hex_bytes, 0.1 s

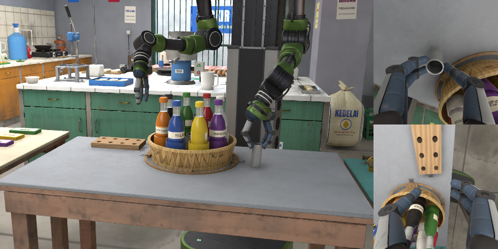R -181 257 1548, 0 100 0, 14 0 99, 58, tips 0 -38 145, 12 37 146, -12 37 147. L 249 368 1299, 0 100 0, -95 0 -32, 27, tips 0 22 145, 12 -22 146, -12 -22 146. Base. Camera 1210, 0 23 97, 100 -1 0

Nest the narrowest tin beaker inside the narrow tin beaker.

80080080080080080089180080080080080080080080080080B80471B8007FF81CE81800800800800813809800800800800800800
